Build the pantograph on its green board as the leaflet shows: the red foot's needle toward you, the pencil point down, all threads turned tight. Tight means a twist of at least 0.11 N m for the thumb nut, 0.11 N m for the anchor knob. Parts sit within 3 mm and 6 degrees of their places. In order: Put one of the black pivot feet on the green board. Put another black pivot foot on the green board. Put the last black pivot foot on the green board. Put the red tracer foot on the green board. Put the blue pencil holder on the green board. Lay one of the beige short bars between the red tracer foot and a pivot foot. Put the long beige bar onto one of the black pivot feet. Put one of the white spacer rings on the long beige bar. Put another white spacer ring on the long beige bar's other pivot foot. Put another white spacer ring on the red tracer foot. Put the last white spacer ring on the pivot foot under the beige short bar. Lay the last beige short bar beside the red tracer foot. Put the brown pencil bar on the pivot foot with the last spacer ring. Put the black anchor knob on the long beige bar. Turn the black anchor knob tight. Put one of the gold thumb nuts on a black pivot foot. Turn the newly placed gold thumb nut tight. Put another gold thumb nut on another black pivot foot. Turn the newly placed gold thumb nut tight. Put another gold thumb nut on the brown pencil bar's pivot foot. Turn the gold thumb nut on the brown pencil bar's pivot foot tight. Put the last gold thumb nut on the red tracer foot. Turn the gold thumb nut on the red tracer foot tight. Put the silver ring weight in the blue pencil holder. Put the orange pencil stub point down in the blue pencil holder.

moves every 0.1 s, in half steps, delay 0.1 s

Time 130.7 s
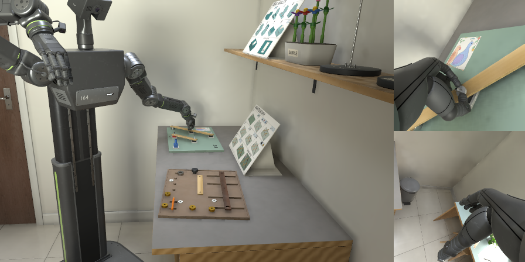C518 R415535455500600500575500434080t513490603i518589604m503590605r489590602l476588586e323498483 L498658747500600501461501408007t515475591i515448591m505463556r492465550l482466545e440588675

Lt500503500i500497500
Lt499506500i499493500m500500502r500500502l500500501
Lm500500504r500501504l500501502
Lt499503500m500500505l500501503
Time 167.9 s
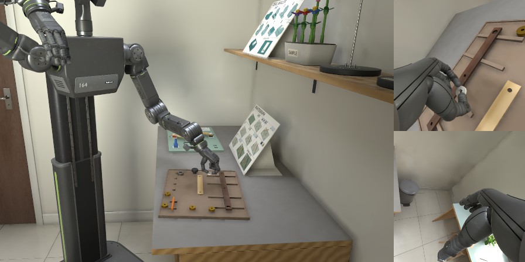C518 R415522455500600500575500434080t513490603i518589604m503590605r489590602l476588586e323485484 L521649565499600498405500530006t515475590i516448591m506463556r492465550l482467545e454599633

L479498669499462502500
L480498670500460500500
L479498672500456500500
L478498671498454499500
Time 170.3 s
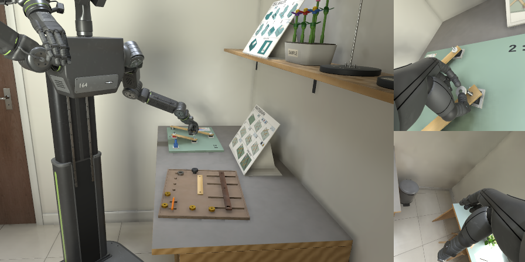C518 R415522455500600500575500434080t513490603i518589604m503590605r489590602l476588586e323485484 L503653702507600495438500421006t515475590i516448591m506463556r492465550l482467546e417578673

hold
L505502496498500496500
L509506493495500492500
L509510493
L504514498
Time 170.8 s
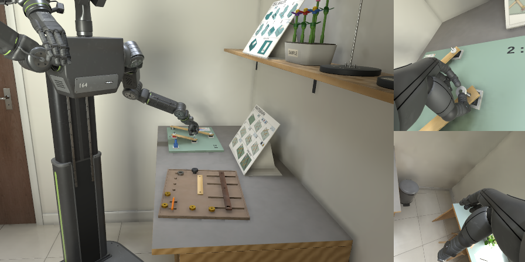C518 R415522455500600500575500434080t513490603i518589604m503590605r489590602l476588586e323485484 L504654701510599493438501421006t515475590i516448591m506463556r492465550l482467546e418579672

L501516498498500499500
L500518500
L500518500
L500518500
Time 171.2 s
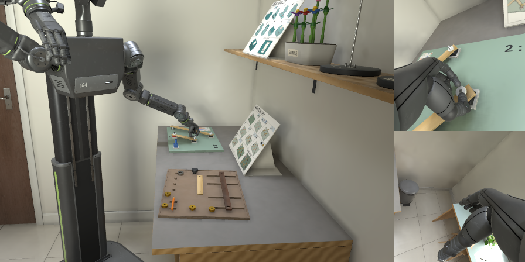C518 R415522455500600500575500434080t513490603i518589604m503590605r489590602l476588586e323485484 L504656701511599492438500421006t515475590i516448591m506463556r492465550l482467546e419580671

hold
hold
L497502501
hold
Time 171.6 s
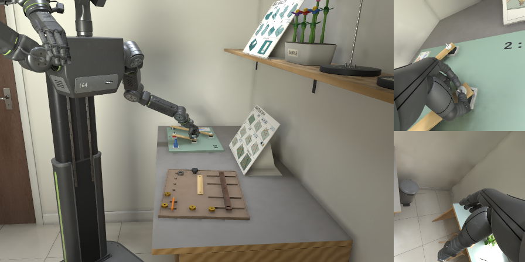C518 R415522455500600500575500434080t513490603i518589604m503590605r489590602l476588586e323485484 L504658701511599492438500421006t515475590i516448591m506463556r492465550l482467546e419581670

hold
Lt501498500
Lt500499500i500501500
Lt500501500i500499500
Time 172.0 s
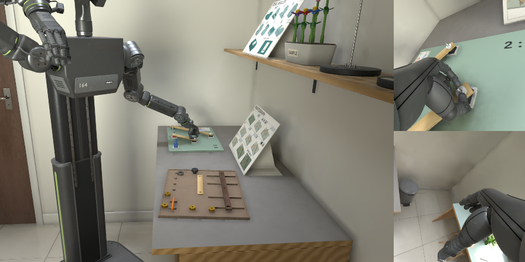C518 R415522455500600500575500434080t513490603i518589604m503590605r489590602l476588586e323485484 L504658701511599492438500421006t515475590i516449591m506463556r492465550l482467546e419581670

Lt500502500i500498500
Lt500503500i500497500
Lt499506501i499493500m500500503r500500502l500500501
L500498500t499505500m500500504
Lt499503500m500500505
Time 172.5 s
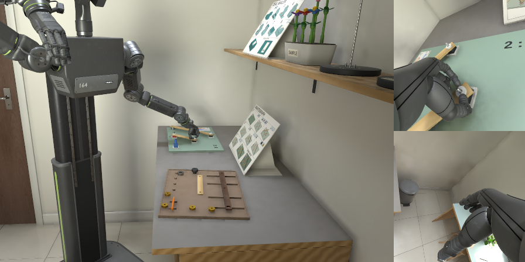C518 R415522455500600500575500434080t513490603i518589604m503590605r489590602l476588586e323485484 L504659701511599492438500421011t515478590i515445591m506463557r492465550l482467546e419581670

Li499498500r500500502l500500501
Ll500500501
L500494500l500500501
L500468493m500500501r500500502l500500501
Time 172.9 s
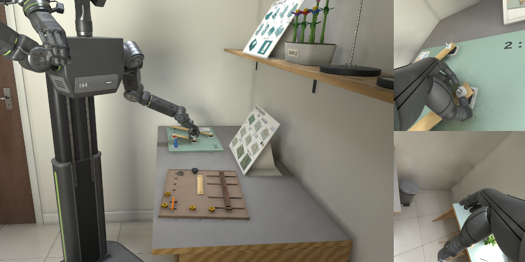C518 R415522455500600500575500434080t513490603i518589604m503590605r489590602l476588586e323485484 L504658701511599492438500421016t514481590i514440591m506463562r492465553l482467547e419581670

L501444479500502500500l500500501
L502446434502508501500r500501502l501501502e470488503
L506466385503514502500e473508486
L506486350502518504500l500500501
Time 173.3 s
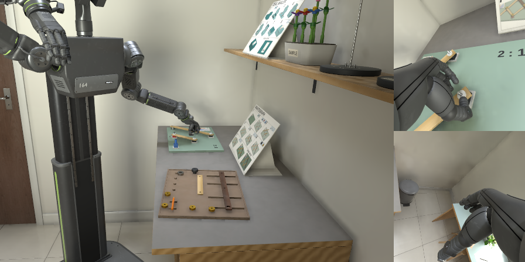C518 R415522455500600500575500434080t513490603i518589604m503590605r489590602l476588586e323485484 L505650694510599493436501423016t514481590i514440591m506463562r492466555l482467549e416579671

L508496337502522504500l500500501
L509498333501524503500
L510500334501528503500
L509500333501530503500e515534463
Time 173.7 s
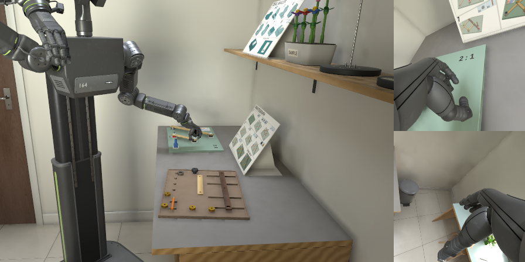C518 R415522454500600500575500434080t513490603i518589604m503590605r489590602l476588586e323485484 L506649662507600494425501434016t514481590i514440591m506463562r492466555l482467550e414587663

L508500335502534504500e524532463
L508500335502536504500e531532463
L508500335502538504500e539534458
L508500335503538502500e544534454
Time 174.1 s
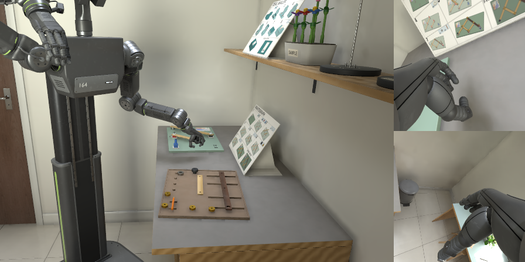C518 R415522455500600500575500434080t513490603i518589604m503590605r489590602l476588586e323485484 L508649636504600495414501448016t514481590i514440591m506463562r492466555l482467550e417591658

L508500335502540501500
L509500336502540501500
L508500335503540502500
L508500335503536502500
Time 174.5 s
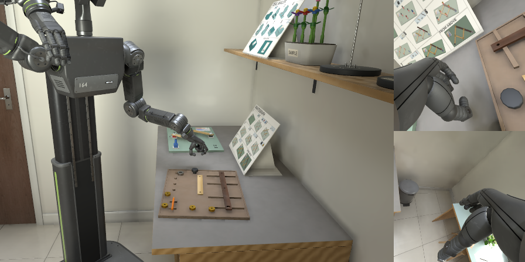C518 R415522454500600500575500434080t513490603i518589604m503590605r489590602l476588586e323485483 L510650606502600497405501470016t514481590i514440591m506463562r492466555l482467550e425598649

L507500336503534502500
L508500337502534501500e560522410
L507506344502532501500e556516410
L506526380502524501500e542510425
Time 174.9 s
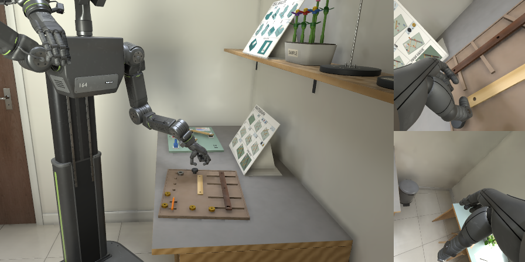C518 R415522454500600500575500434080t513490603i518589604m503590605r489590602l476588586e323485484 L512650577500600499400500491016t514481590i514440591m506463562r492466555l482467550e435603633

L502546422500516500500e534502450
L501540463e522498478
L500522488
hold
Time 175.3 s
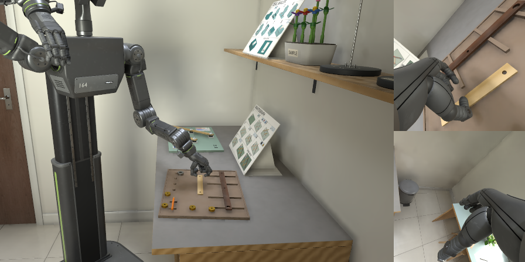C518 R415522454500600500575500434080t513490603i518589604m503590605r489590602l476588586e323485484 L512656563500600500400500500016t514481590i514440591m506463562r492466555l482467550e442604623

hold
hold
hold
hold
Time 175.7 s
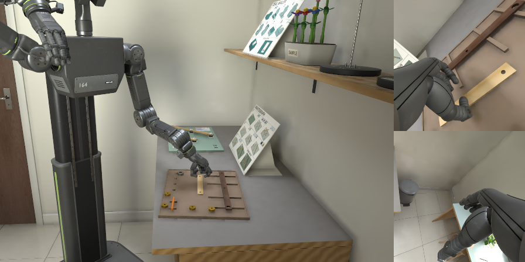C518 R415522454500600500575500434080t513490603i518589604m503590605r489590602l476588586e323485484 L512656563500600500400500500016t514481590i514440591m506463562r492466555l482467550e442604623

L500500504
hold
hold
hold
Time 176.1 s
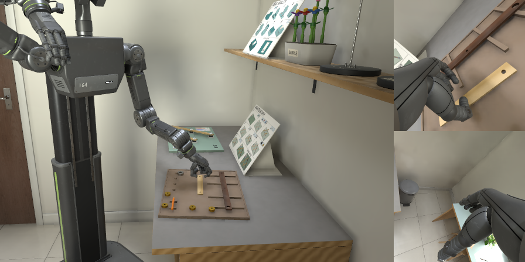C518 R415522454500600500575500434080t513490603i518589604m503590605r489590602l476588586e323485484 L512656563500600500400500500016t514481590i514440591m506463562r492466555l482467550e442604624

hold
L499524502t500501500i500499500
L497548501
L496556502
L498546503500500500500
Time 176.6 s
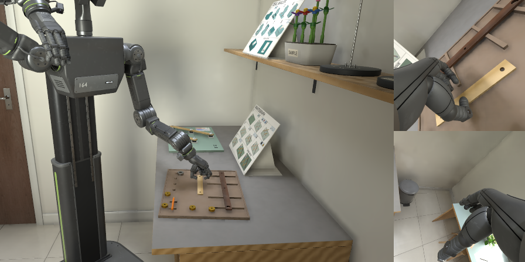C518 R415522454500600500575500434080t513490603i518589604m503590605r489590602l476588586e323485484 L512660563500600500400500500017t514481590i514440591m506463562r492466555l482467550e442604623

L498526503
hold
L499502502
Li500500501
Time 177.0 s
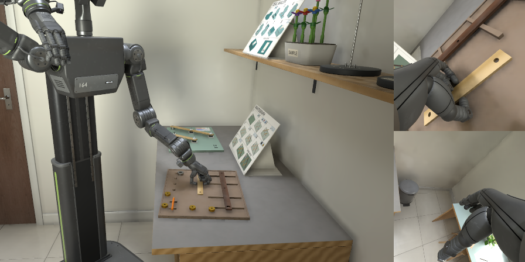C518 R414522454500600500575500434080t513490603i518589604m503590605r489590602l476588586e323485484 L512666563500600500400500500018t514482590i514439591m506463562r492466555l482467550e442604621

hold
Lt500497500i500502501
Lt500495500i500504501
Li500504500
Li501505500
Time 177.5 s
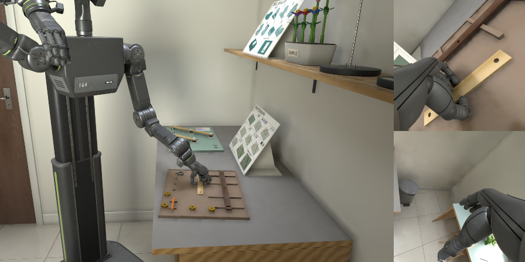C518 R415522454500600500575500434080t513490603i518589604m503590605r489590602l476588586e323485484 L512666563501600500400501500013t514478590i514441591m506463562r492466555l482467550e442604621

Li501505500
hold
Lt500500499i500502499
Lt501496498i501505498m500500497r500500498l500500498
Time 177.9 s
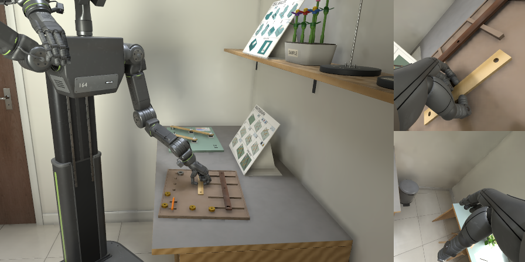C518 R415522454500600500575500434080t513490603i518589604m503590605r489590602l476588586e323485484 L512666563501600500400501500011t514477591i515443591m506463562r492466555l482467550e442604621

L496500502t501492497i501508497l501500498
L498486503r500500497
L499468502t501491497i501509497m500500497l501500498
L499450502r500500498
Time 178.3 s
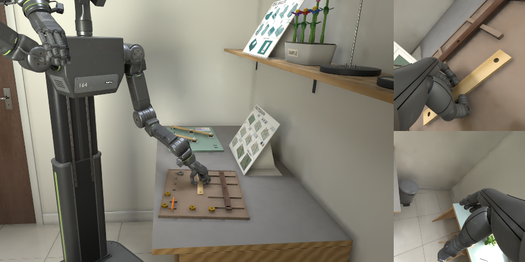C518 R415522454500600500575500434080t513490603i518589604m503590605r489590602l476588586e323485484 L512664563500600500400500500010t514477590i514444591m506463559r492466552l483467548e442604622

L499444502t501494498i501506498m500500497r500500498l500500498
L501456503t501495498i501505498m500500497r500500498l500500498
Lt500494498i501506498r500500498
Lt500496499i501504499m500500498r499500498l500500498
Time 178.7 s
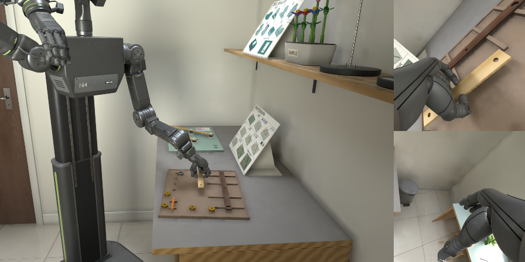C518 R415522454500600500575500434080t513490603i518589604m503590605r489590602l476588586e323485484 L512657563500600500400500500010t515477590i515444591m506463556r492466550l483467546e441604623

Lm500499498l500499499
Lr500499499
L499496502r500499499
L499478502
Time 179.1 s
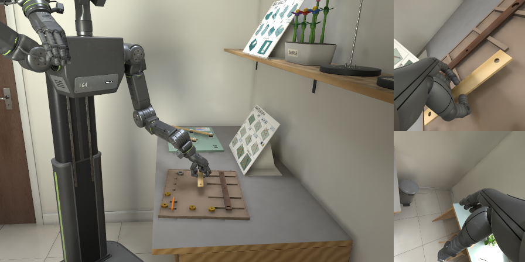C518 R415522454500600500575500434080t513490603i518589604m503590605r489590602l476588586e323485484 L512656563500600500400500500011t514477591i515444591m506462553r492466549l482466544e442604623

L499456502e508498510
L499440502
L499436502
L499454502t500496498m500500501r500499500l500499499
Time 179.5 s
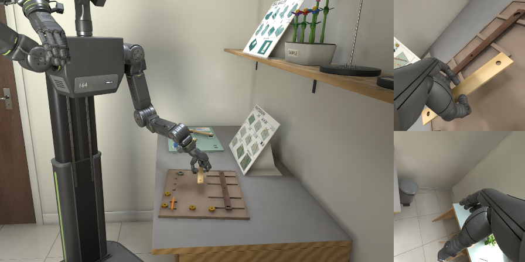C518 R415522454500600500575500434080t513490603i518589604m503590605r489590602l476588586e323485484 L512649563500600500400500500011t514477591i515445591m506462553r492466548l482466544e442604624

Lt500495498i500505498r500499499
Lm500500499
L501498503t501494498m500500499r500499499
hold
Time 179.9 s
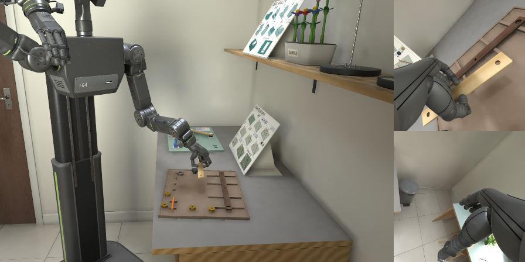C518 R415522454500600500575500434080t513490603i518589604m503590605r489590602l476588586e323485484 L512644563500600500400500500011t514477591i514445591m506462553r492465548l482465543e443604625

B500501501
Lt500495498 B501509511
B504522528
Lm500500501 B505535544
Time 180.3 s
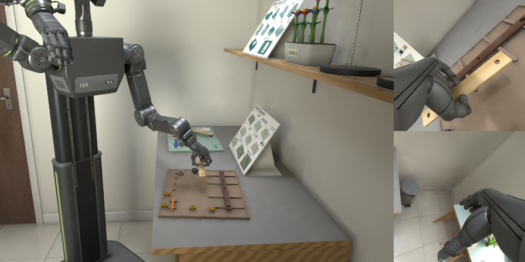C518 R418522455501600500576500435080t513490603i518589604m503590605r489590602l476588586e325485484 L513644567501600500400501498011t515477591i514445591m506462553r492464547l482465543e443604626

Lr500500501 B506543554
B506544555
B505537546
B503524530
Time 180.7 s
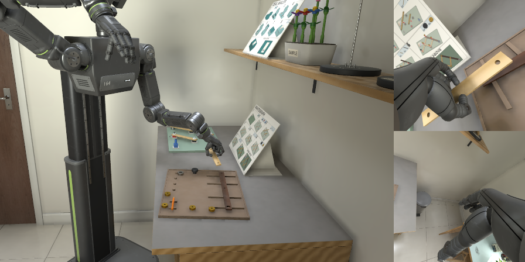C518 R455522478499600500585500448080t513490603i518589604m503590605r489590602l476588586e354484488 L531645602499600500402499482011t514477591i514445591m506462554r492464548l482465543e450603647

hold
hold
hold
hold
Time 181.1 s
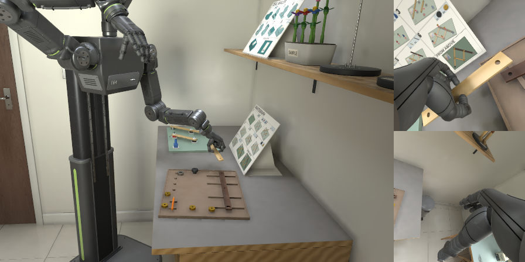C518 R458522481500600500587500451080t513490603i518589604m503590605r489590602l476588586e363486490 L531644608500600500402500479011t514477591i514445591m506462554r492464548l482465543e451604654

hold
L507504511
hold
hold
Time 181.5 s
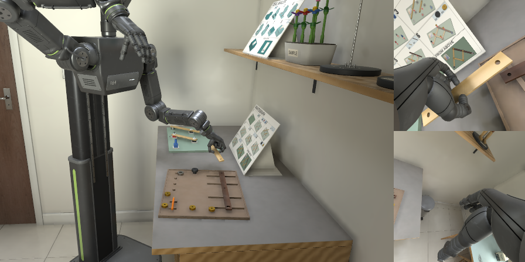C518 R460522482500600500587500451080t513490603i518589604m503590605r489590602l476588586e363485491 L532645609500600500402500479011t514477591i514445591m506462554r492464548l482465543e451604654

hold
hold
hold
hold
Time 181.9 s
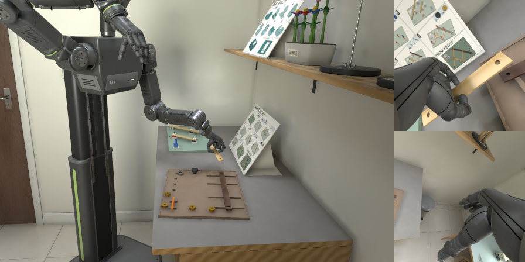C518 R459522481500600500587500451080t513490603i518589604m503590605r489590602l476588586e363485491 L531644608500600500402500479011t514477591i514445591m506462554r492464548l482465543e451604654

L507492535500506500500
L515484569500514500500
L524484612499524502500
L532492642499530502500
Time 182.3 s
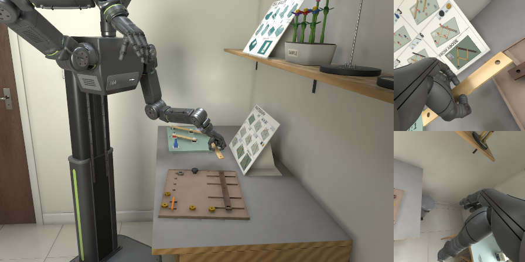C518 R459522481500600500587500451080t513490603i518589604m503590605r489590602l476588586e363485491 L533643615500600500401500484011t514477591i514445591m506462554r492464548l482465543e451603658

L529498662499536502500
L524498668498538499500t500494497i501506498m500500499r499500499e503416648
L511498669498538499500t500493497i501507498
L498498668499538502500t500492496i501508497
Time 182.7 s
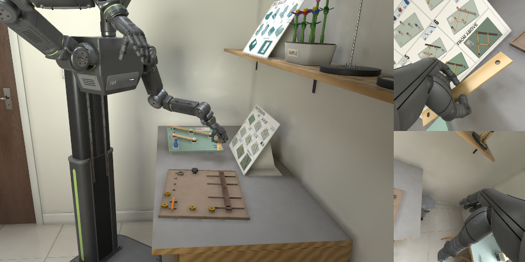C518 R459522482500600500587500451080t513490603i518589604m503590605r489590602l476588586e363485491 L537643644499600500400499506011t514477591i514445592m506462554r491464548l482465543e451593682

L482496666499538502500t501491496i502509496
L469496661499538502500t501490496
L458496645498534499500
L451498629500530500500e514372559
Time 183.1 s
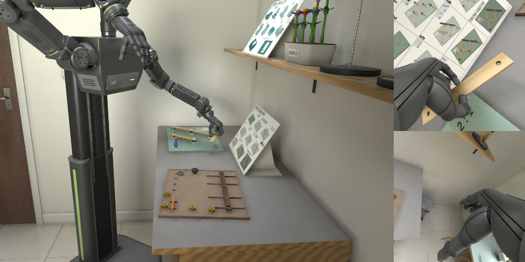C518 R459522482500600500587500451080t513490603i518589604m503590605r489590602l476588586e363485491 L533643676498600499405499533011t514477591i515445592m506462553r491464548l482465543e451563709

L442498624502526501500e472436532
L432498627502526501500e412516503
L414498628499530502500e381566481
L397500627497532501500e387574467
